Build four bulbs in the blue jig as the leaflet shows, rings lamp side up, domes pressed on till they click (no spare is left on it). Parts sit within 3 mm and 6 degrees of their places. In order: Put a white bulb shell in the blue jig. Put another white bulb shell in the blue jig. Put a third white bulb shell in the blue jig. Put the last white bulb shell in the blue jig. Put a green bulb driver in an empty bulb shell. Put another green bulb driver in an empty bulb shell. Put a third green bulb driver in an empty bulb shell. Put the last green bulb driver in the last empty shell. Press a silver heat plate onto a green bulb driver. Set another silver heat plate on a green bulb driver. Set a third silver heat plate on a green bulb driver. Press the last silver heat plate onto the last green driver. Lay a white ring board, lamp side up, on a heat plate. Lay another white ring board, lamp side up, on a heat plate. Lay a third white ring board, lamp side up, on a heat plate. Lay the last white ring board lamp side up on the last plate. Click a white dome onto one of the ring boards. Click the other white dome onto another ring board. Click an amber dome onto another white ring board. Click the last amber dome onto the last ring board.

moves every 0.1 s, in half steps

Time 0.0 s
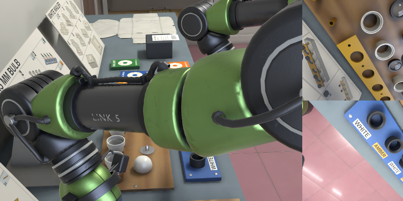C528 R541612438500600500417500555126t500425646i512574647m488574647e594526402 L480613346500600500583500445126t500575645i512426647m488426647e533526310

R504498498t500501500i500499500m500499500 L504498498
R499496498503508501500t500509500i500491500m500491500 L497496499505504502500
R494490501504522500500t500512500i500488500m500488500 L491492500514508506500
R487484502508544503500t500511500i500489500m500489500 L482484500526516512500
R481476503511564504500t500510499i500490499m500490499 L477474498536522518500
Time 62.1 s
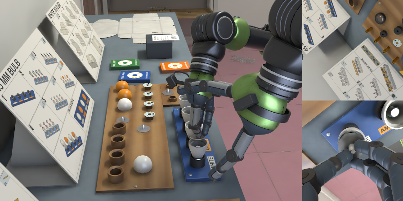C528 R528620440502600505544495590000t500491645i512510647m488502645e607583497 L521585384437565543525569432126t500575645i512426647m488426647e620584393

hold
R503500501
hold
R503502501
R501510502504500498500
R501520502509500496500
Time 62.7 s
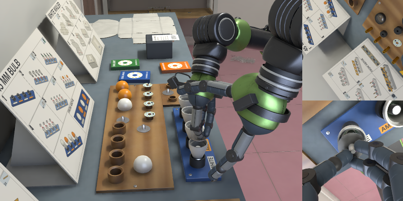C528 R529621440502600506544494590000t500491645i512510647m488502645e607583497 L521585384437565543525569432126t500575645i512426647m488426647e620584393

R501524502
R503524501
R503516501
R503510501501500502500t500504498i500492497
R503504501t500502499i500497499
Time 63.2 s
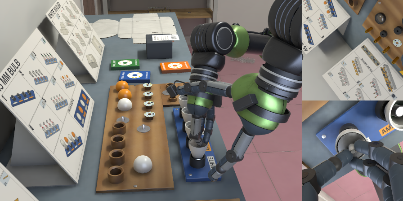C528 R528626440504599509543490589000t500491645i512510647m488502645e606583496 L521585384437565543525569432126t500575645i512426647m488426647e620584393

R501504502t500499500i500501500m500501500
R501502502t500498500i500502500m500503500
Rt500497500i500503500m500504500
R501498502t500496500i500504500m500506501
R501494502t500495500m500510502
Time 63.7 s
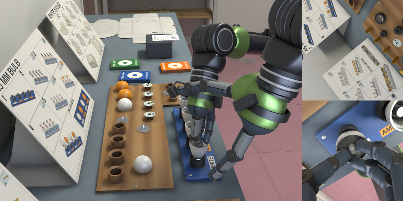C528 R528626440503599510544490589003t500489645i512513647m488504644e606583496 L521585384437565543525569432126t500575645i512426647m488426647e620584393

R501476502500502500500i500502500m500509502
R496460509498504501500m500507501
R477458534498508501500
R454472564498510501500i500499499
R436494586498510501500
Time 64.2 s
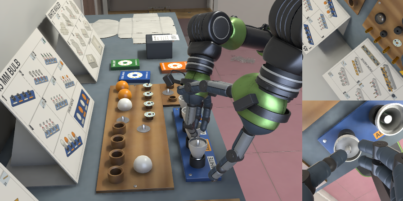C528 R525620445503600509547491588013t500484645i512515647m488514646e605583496 L521585384437565543525569432126t500575645i512426647m488426647e620584393

R427512595498510501500
R426526598498510501500
R426532598498510501500
R428538597498510501500
R428540594498512501500
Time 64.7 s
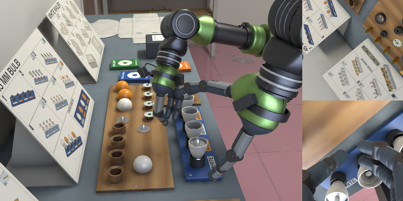C528 R510624463504600506553492585013t500484645i512514646m488514646e598582498 L520585384437565543525569432126t500575645i512426647m488426647e620584393

R433542589498512501500
R437540583499510503500
R449534568499508503500
R462524550499508503500
R480512528
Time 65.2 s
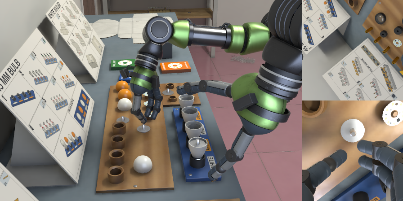C528 R495634482504600504560494580013t500484645i512514646m488514646e590579501 L520585384437565543525569432126t500575645i512426647m488426647e620584393

hold
hold
R503500501
hold
hold
hold
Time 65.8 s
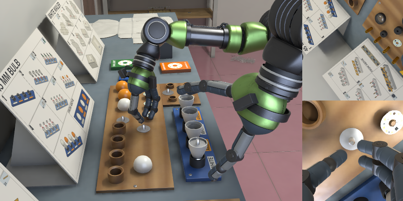C528 R494634484504600505561494579013t500484645i512514646m488514646e589579502 L521585384437565543525569432126t500575645i512426647m488426647e620584393

R502518499
R504536498
R504540498
R502532499t500503500i500497500m500497500
R500518500t500504500i500496500
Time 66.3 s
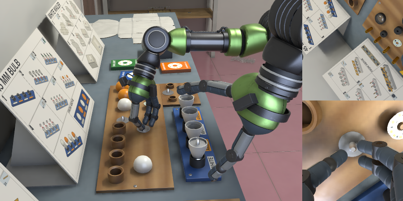C528 R494641483504600505561494579011t500485645i512513646m488513646e589579501 L521585384437565543525569432126t500575645i512426647m488426647e620584393

Ri500496500m500496500
R503502501t500504500i500496500m500496500
Rt500504500i500496500m500496500
Rt500499500i500500501m500496500
R504496500m500496500
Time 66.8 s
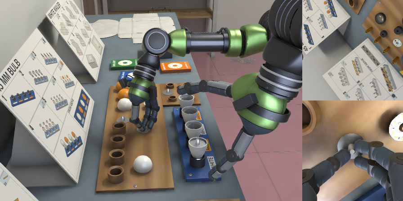C528 R494642483503600505561494579004t500489645i512511647m488508646e589579501 L521585384437565543525569432126t500575645i512426647m488426647e620584393

R511478495500498500500i500500499m500496500
R521454485500496500500t500502500i500497499m500501500
R548434467500494500500t500506498i500494498m500499499
R573426450500492500500t500509497i500492497m500497498
R594426437500490500500m500496498
